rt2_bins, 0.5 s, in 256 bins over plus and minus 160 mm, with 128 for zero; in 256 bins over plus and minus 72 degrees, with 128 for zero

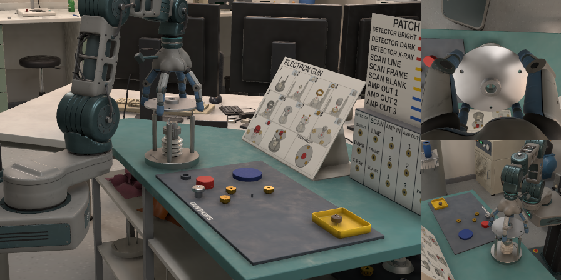R 411 389 178, 0 0 -100, 47 88 0, 151, tips 0 -85 159, 85 0 159, 0 85 159, -85 0 159. Base. Camera 217 -1446 625, 16 94 -29, 99 -16 2

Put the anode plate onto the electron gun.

0 128 129 112 128 128 127 39 128 128 128 128 128 128 128 128 128 128 128 128 128 128 128
